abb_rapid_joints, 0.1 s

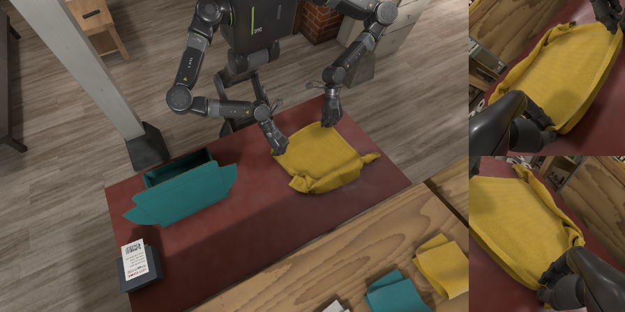R joints 55 45 -85 110 27 -56 59, 443 -128 17, 0 0 -100, 94 34 0, 0, tips 15 37 126, 21 53 126, 4 50 126, -13 47 121, -28 49 110. L joints 68 46 -103 113 26 -53 72, 423 130 17, 0 0 -100, -94 34 0, 0, tips 15 -39 126, 21 -53 126, 5 -51 126, -13 -47 122, -28 -49 109. Torso joints 338. Base. Camera 852 -498 932, -45 17 -88, 44 90 -5
T_ROB_R: MoveAbsJ [55.0,45.2,-85.0,109.7,27.4,-56.4,58.9], vmax, fine, tool0;
T_ROB_R: g_MoveTo 0.0;
T_ROB_R: Set_thumb [14.9,36.6,125.8];
T_ROB_R: Set_index [21.3,52.6,126.1];
T_ROB_R: Set_middle [3.8,50.5,126.4];
T_ROB_R: Set_ring [-12.6,47.0,121.5];
T_ROB_R: Set_little [-27.6,48.9,109.6];
T_ROB_L: MoveAbsJ [67.9,46.2,-102.7,113.4,25.5,-53.0,71.8], vmax, fine, tool0;
T_ROB_L: g_MoveTo 0.0;
T_ROB_L: Set_thumb [15.1,-38.6,125.6];
T_ROB_L: Set_index [20.5,-52.7,126.3];
T_ROB_L: Set_middle [4.8,-50.6,126.2];
T_ROB_L: Set_ring [-12.7,-47.1,121.7];
T_ROB_L: Set_little [-27.9,-48.8,109.4];
Set_torso [338.0];
Set_base [0.0,0.0,0.0];

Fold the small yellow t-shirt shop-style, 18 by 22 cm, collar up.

T_ROB_R: MoveAbsJ [54.1,46.9,-84.6,112.7,25.2,-56.6,60.4], vmax, fine, tool0;
T_ROB_R: Set_thumb [16.4,56.0,118.7];
T_ROB_R: Set_index [19.8,43.6,122.6];
T_ROB_R: Set_middle [4.3,43.0,123.4];
T_ROB_R: Set_ring [-12.6,47.3,121.6];
T_ROB_R: Set_little [-27.5,49.3,109.5];
T_ROB_L: MoveAbsJ [67.4,47.9,-102.3,115.9,23.1,-53.6,72.9], vmax, fine, tool0;
T_ROB_L: Set_thumb [19.6,-78.1,104.9];
T_ROB_L: Set_index [18.9,-31.1,116.1];
T_ROB_L: Set_middle [4.9,-39.0,120.1];
T_ROB_L: Set_ring [-12.7,-47.2,121.7];
T_ROB_L: Set_little [-27.7,-48.6,109.4];
Set_base [0.0,0.1,0.0];
